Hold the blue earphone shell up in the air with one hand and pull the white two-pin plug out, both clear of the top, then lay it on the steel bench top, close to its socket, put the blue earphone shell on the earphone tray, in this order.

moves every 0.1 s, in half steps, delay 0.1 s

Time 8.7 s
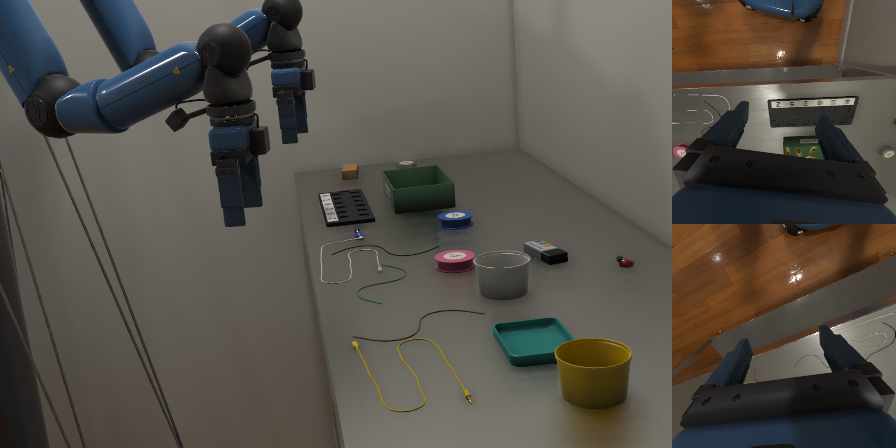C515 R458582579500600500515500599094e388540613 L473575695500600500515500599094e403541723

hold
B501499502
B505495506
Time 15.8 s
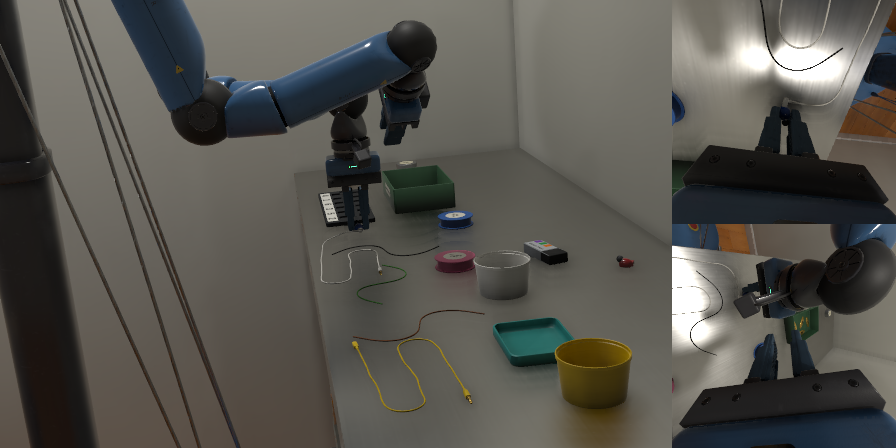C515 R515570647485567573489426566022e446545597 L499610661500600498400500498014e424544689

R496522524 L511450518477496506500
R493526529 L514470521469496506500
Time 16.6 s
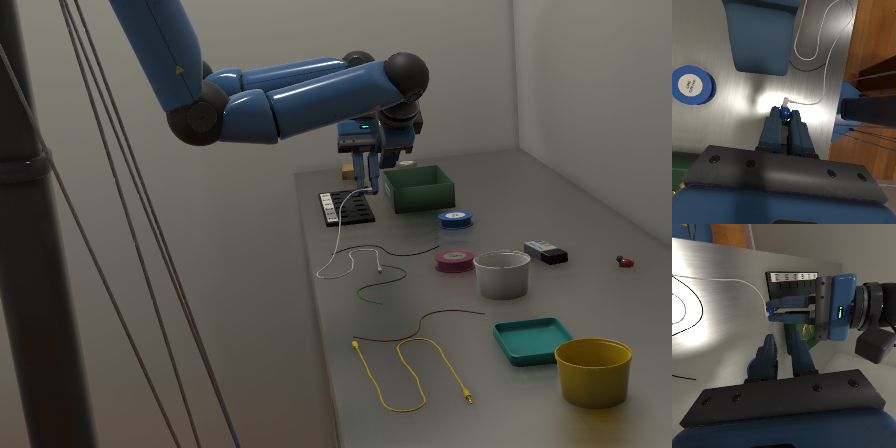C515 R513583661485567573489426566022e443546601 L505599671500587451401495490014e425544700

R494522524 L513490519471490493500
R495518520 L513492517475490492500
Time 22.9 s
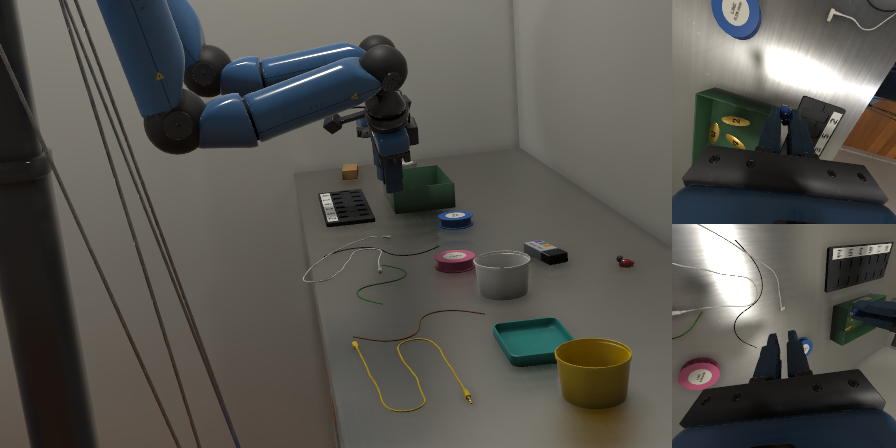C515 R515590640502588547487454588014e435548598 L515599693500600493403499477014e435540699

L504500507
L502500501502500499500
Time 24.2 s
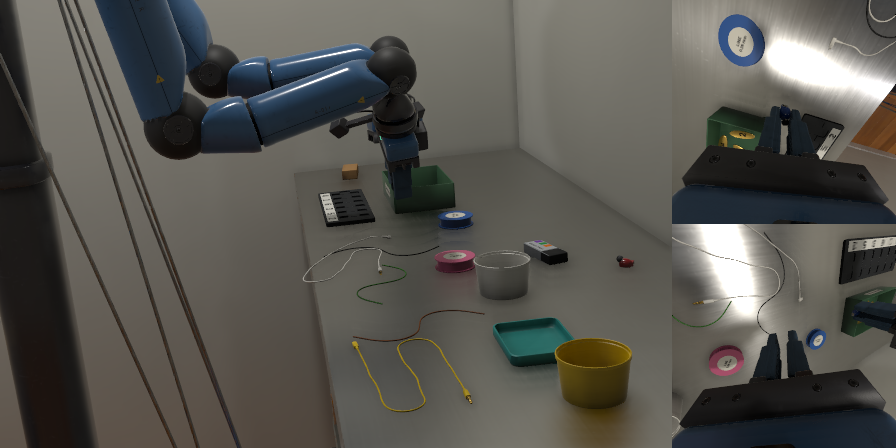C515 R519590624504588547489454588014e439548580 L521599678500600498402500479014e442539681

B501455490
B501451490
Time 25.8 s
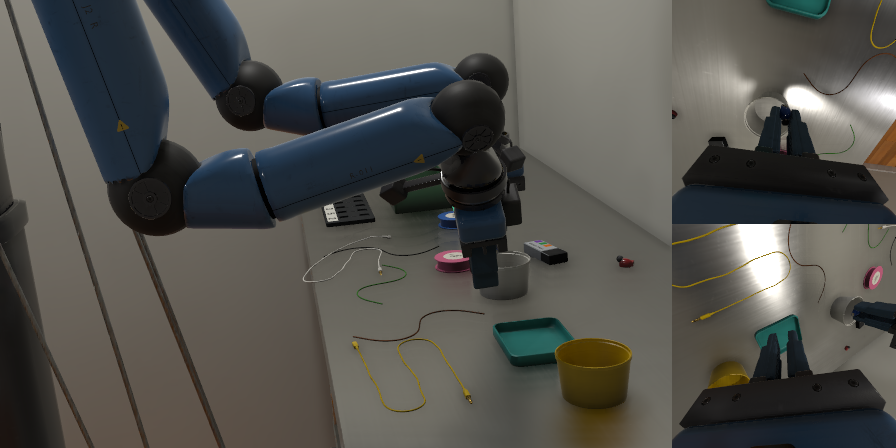C515 R534590506510588546501454589014e449548475 L544599559500600498400500493014e466539573

B502455491
B502460492
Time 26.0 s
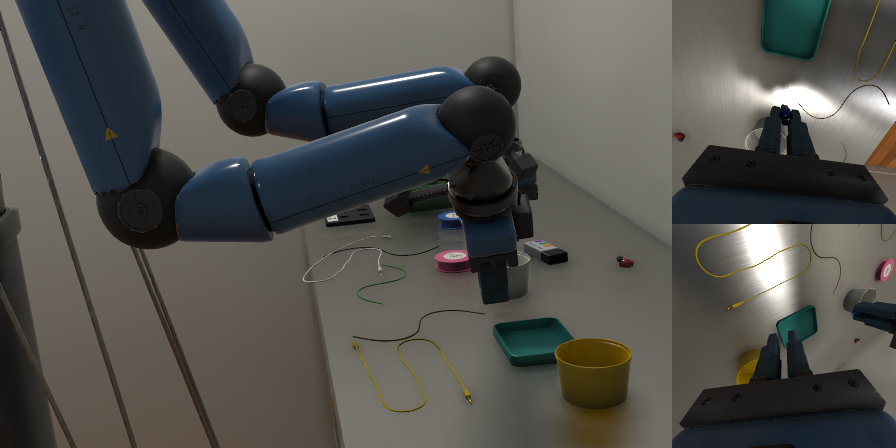C515 R535590494511588546503454589014e449548464 L546599547500600498400500494014e468539563

B501464492
B500469493
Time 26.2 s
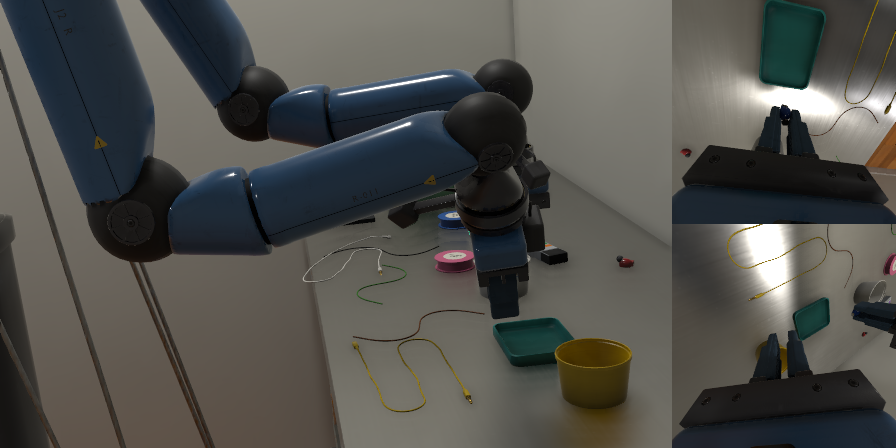C515 R535590483511588546504453588014e449548455 L547599536500600498400500496014e469539554

B501475495
B501481496
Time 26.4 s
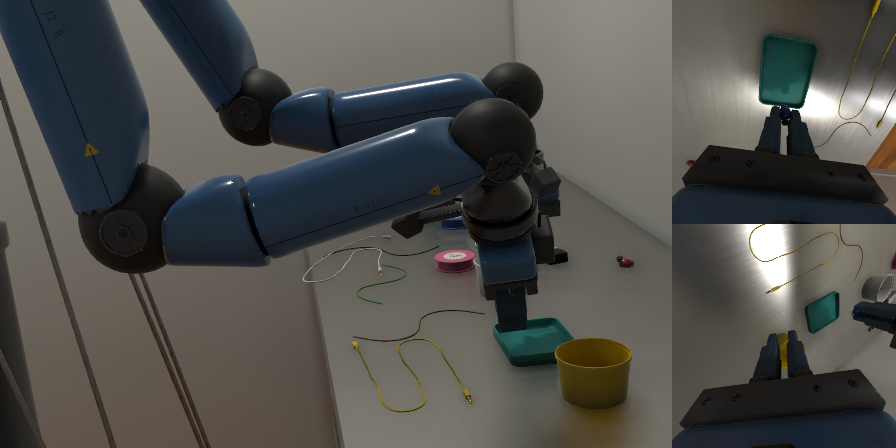C515 R535590476512588546505454588014e449548449 L548599528500600498400500497014e470539547

B500486497
B500491499
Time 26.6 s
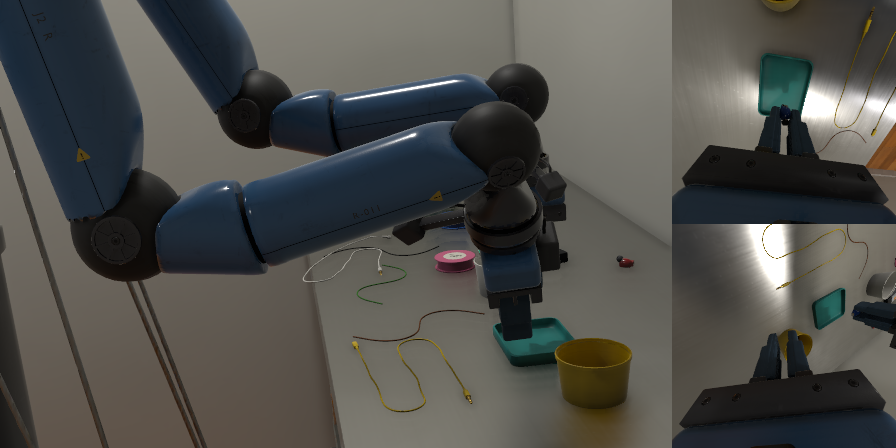C515 R535590471512588546505454588014e449548446 L548599524500600498400500497014e470539544

hold
hold
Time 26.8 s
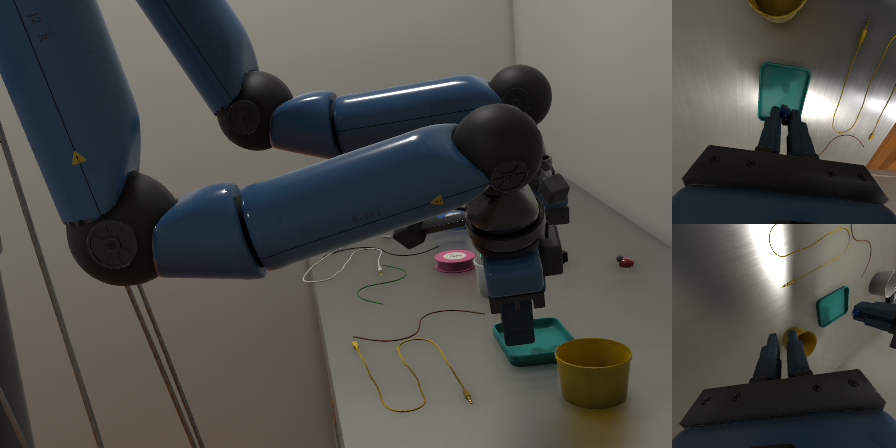C515 R535590469512588546505454588014e449548445 L548599522500600498400500497014e470539543

L501510502
L501524498
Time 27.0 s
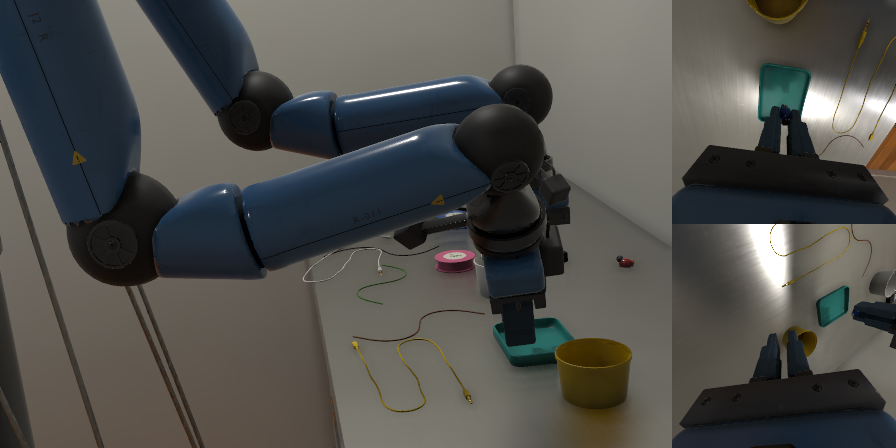C515 R535590470512588545505454588014e449548445 L548599522500600498400500497014e470539543

L504538493
L504548493
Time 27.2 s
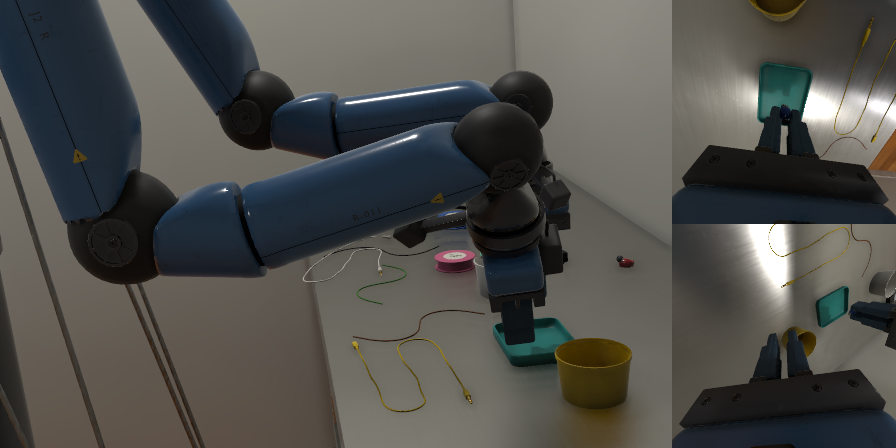C515 R535590470512588545505454589014e449548445 L548602522500600498400500497014e471539543

L503548495
L501544498499498498500
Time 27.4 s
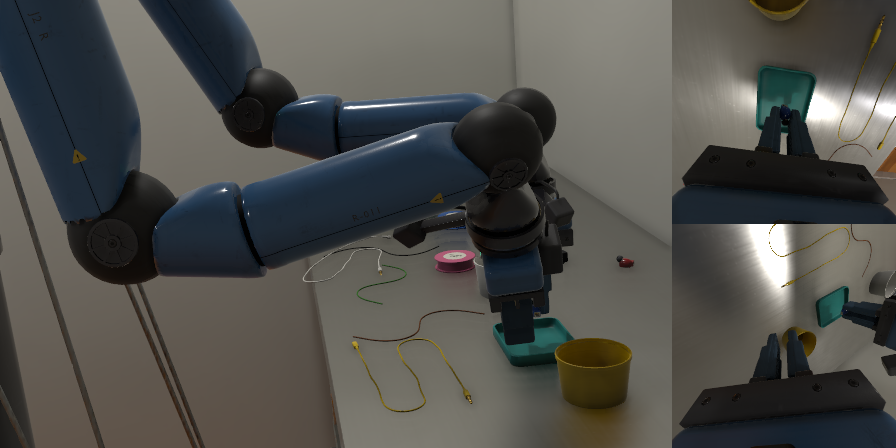C515 R535590470512588545505454589014e449548445 L549608521500600498400500497014e472538542

L502534499
L500522500
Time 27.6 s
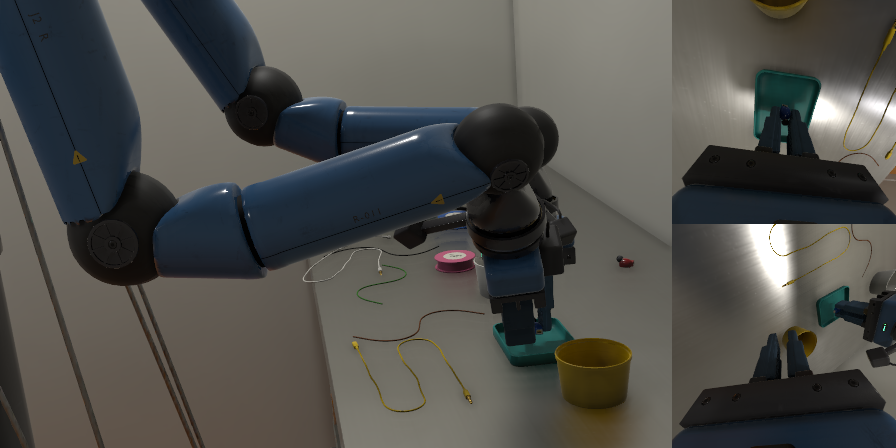C515 R536590470512588545505454588014e449548445 L549613521500600498400500496014e473538542

L498510501
hold
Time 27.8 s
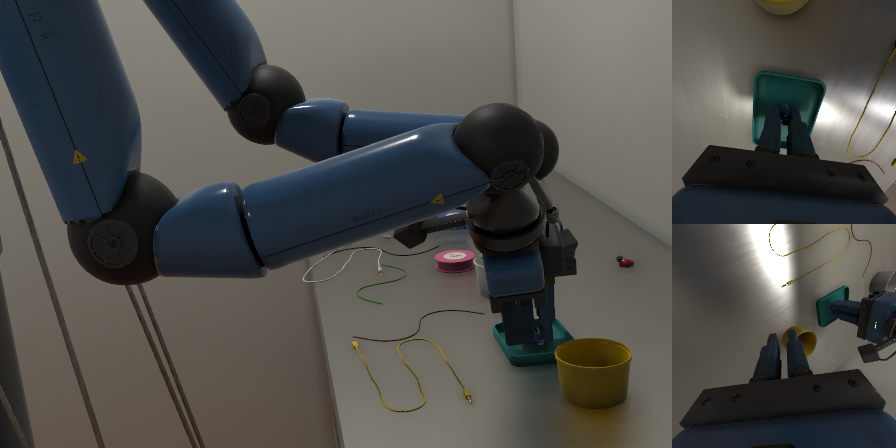C515 R535590470512588545505454589014e449548445 L549615521500600498400500496014e473537542

hold
L500500500
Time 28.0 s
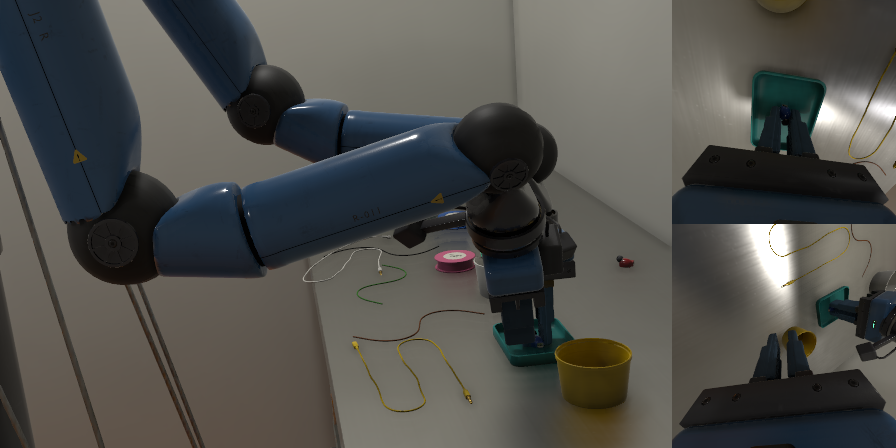C515 R535590470512588545505454589014e449548445 L549615521501600498400500496014e473538542

hold
L500500500500500500514
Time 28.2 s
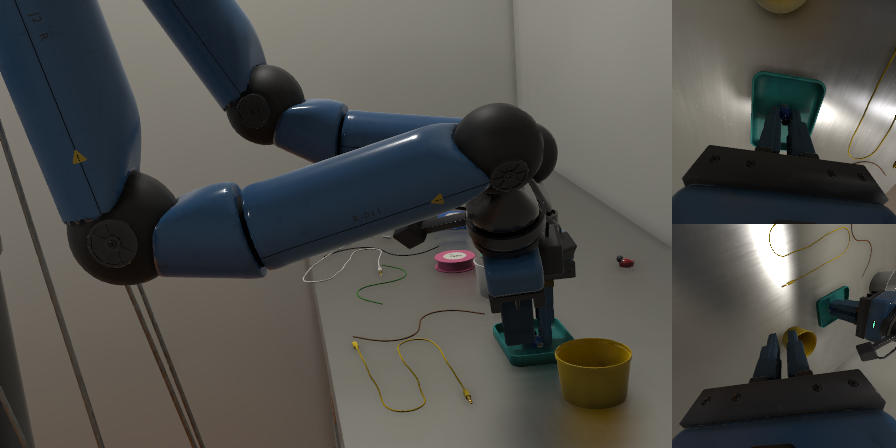C515 R535590470512588545505454588014e449548445 L549615521501600498400500496014e473538542

hold
hold
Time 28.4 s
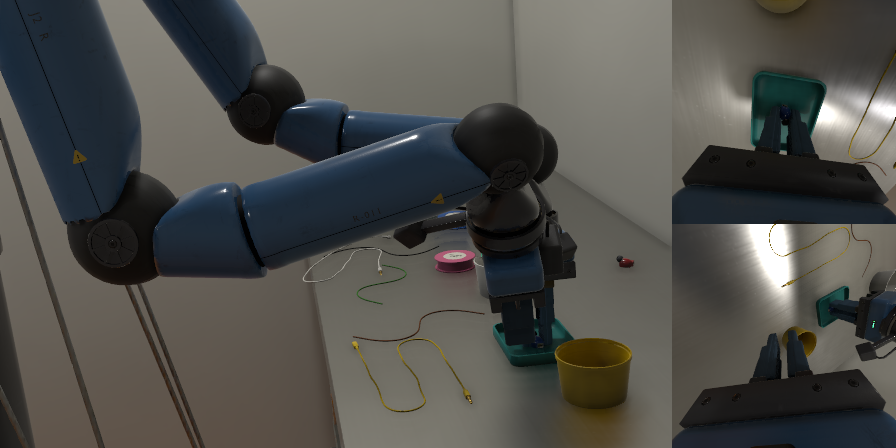C515 R535590470512588545505454589014e449548445 L549615521500600498400500496014e473537542

hold
hold
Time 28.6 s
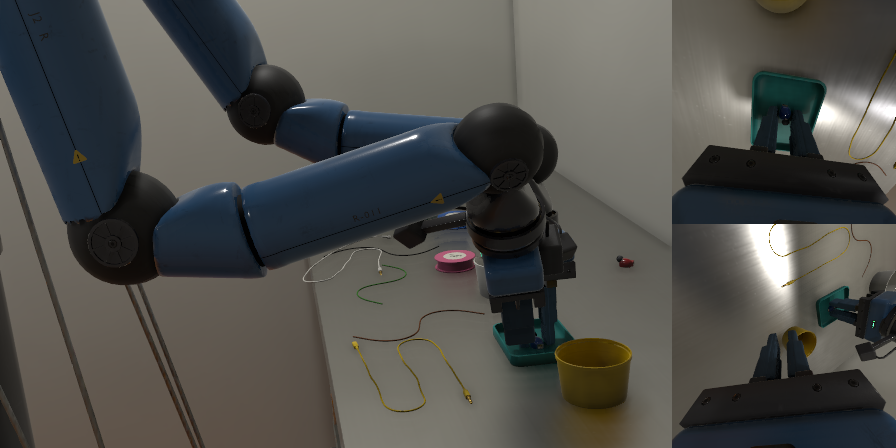C515 R535590470512588545505454589014e449548445 L549615521501600498400500496028e473537542

hold
L500496500
L500482500
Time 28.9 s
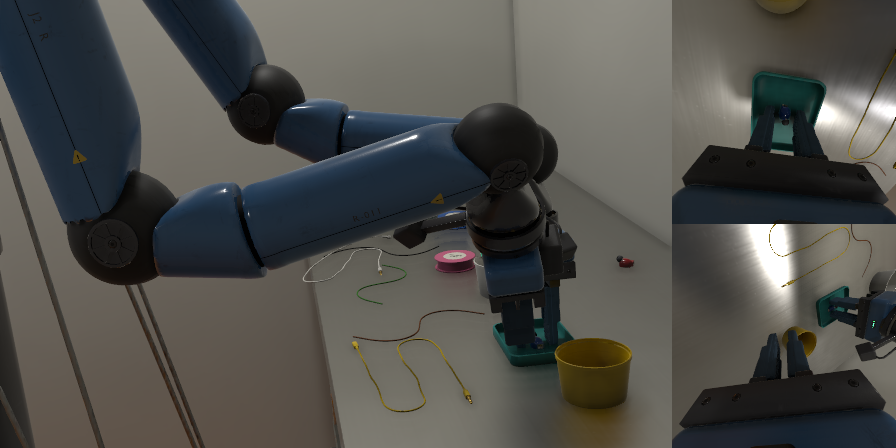C515 R535590470512588545505454589014e449548445 L549615521500600498400500496028e473537542

L500466500500500500532
L499448498
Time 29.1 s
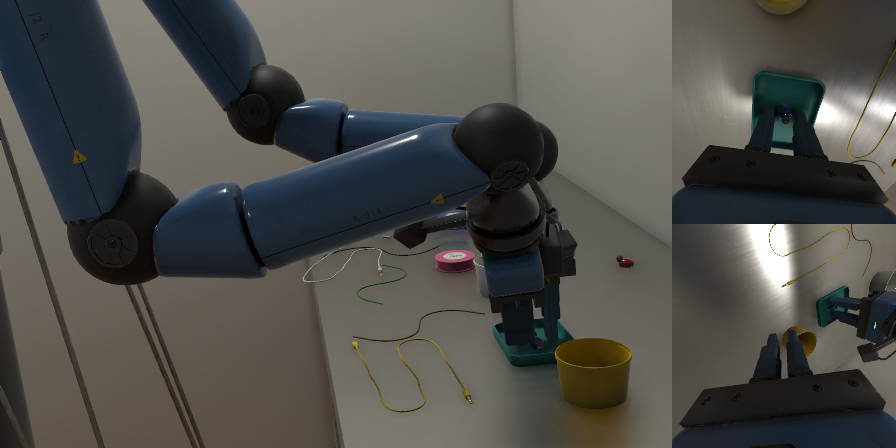C515 R536590470512588545505454589014e449548445 L549613521501600498400500496028e473538542

L499432498501500502500
L499422498
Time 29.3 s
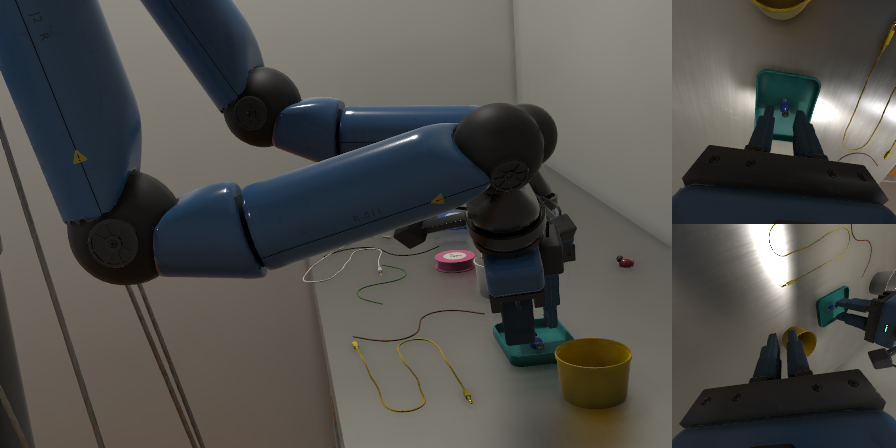C515 R535590470512588545505454589014e449548445 L549606521501600498400500496036e472538542

L502420499
L500436500
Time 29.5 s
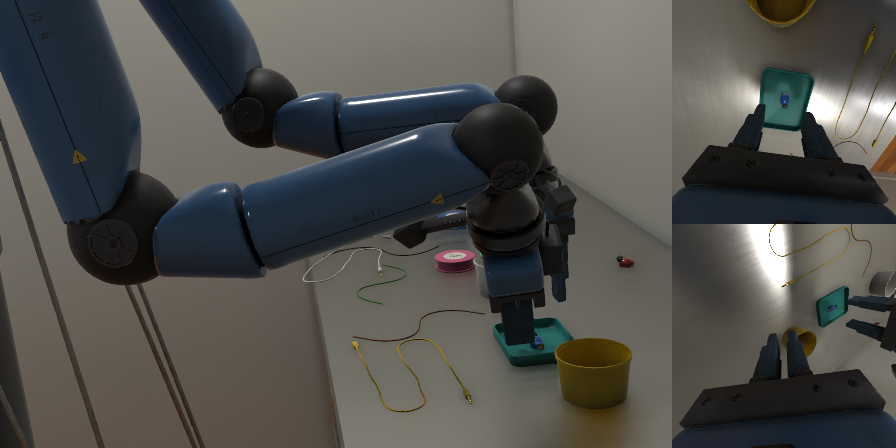C515 R535590470512588545505454588014e449548445 L549597521500600498400500496060e472538542

L500456500
L500478500
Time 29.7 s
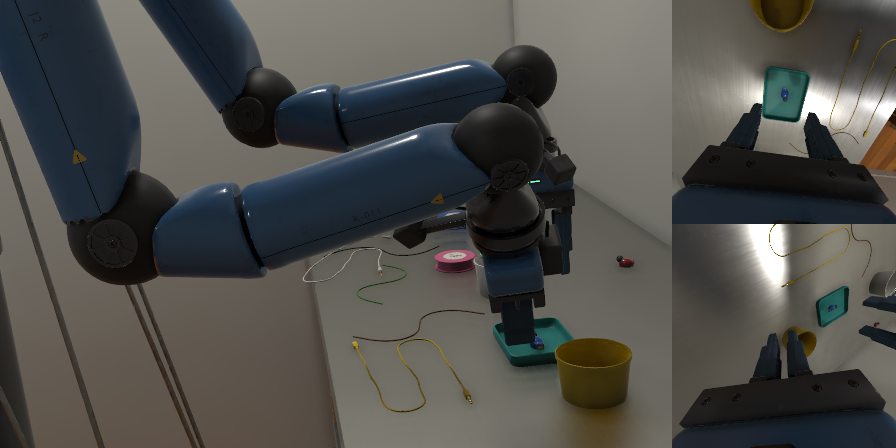C515 R535590470512588545505454588014e449548445 L549591521500600498400500496060e472538542

L500492500
hold
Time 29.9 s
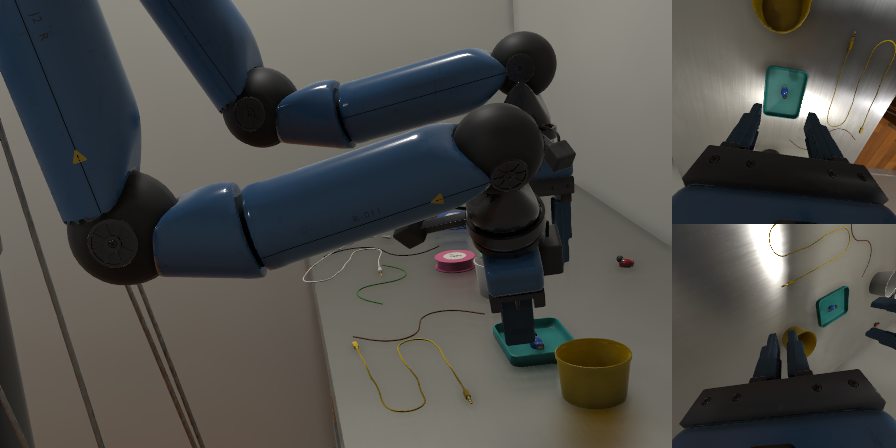C515 R535590470512588545505454589014e449548445 L549589521500600498400500496060e472538542

hold
hold
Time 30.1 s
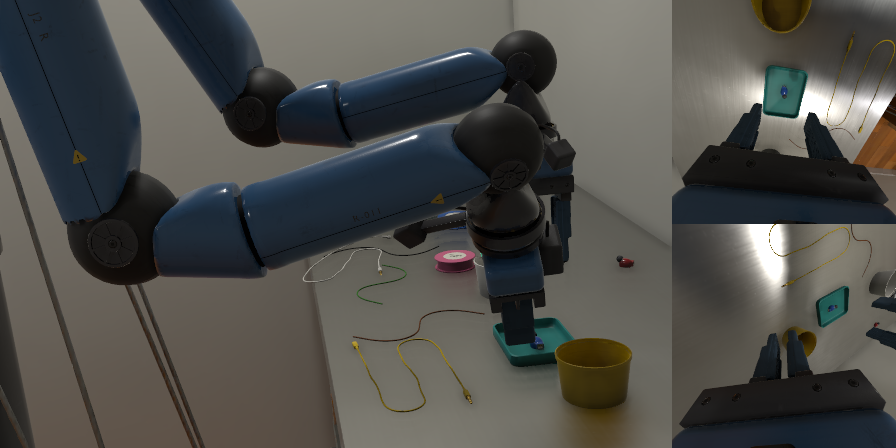C515 R535590470512588545505454589014e449548445 L549589521500600498400500496060e472538542

hold
hold
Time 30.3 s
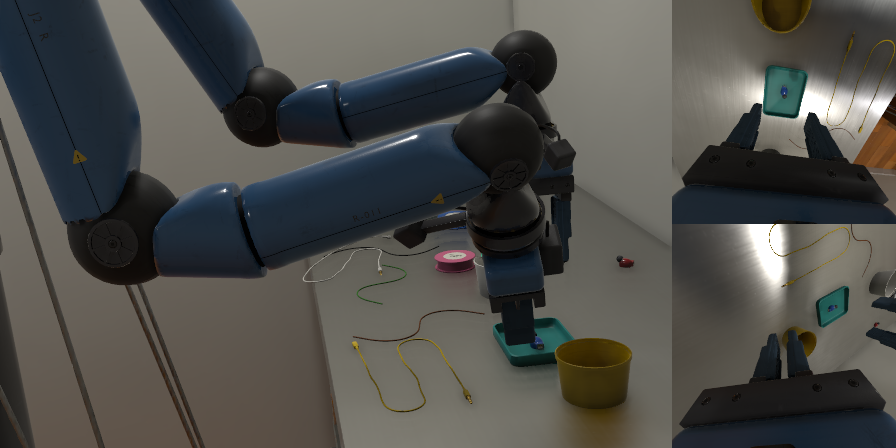C515 R535590470512588545505454589014e449548445 L549589521500600498400500496060e472538542

hold
hold
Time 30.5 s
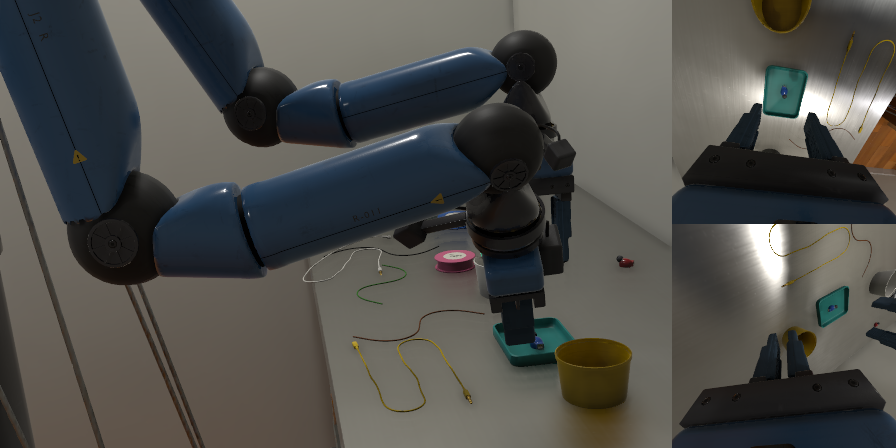C515 R535590470512588545505454589014e449548445 L549589521500600498400500496060e472538542

hold
hold
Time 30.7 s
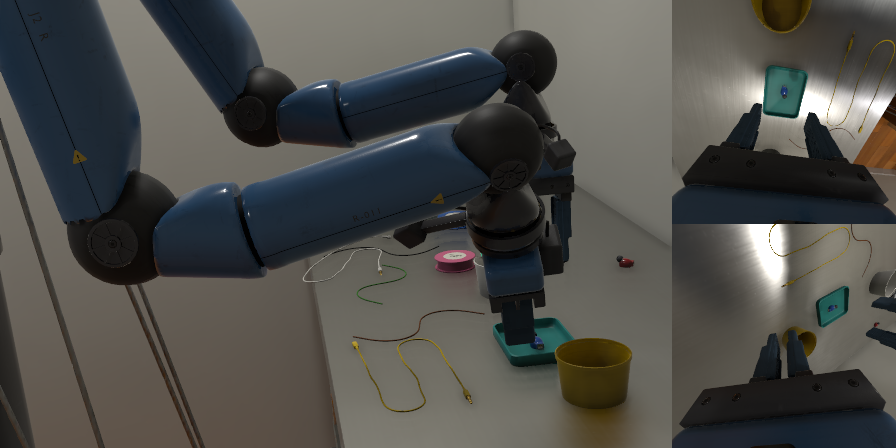C515 R535590470512588545505454589014e449548445 L549589521500600498400500496060e472538542

done
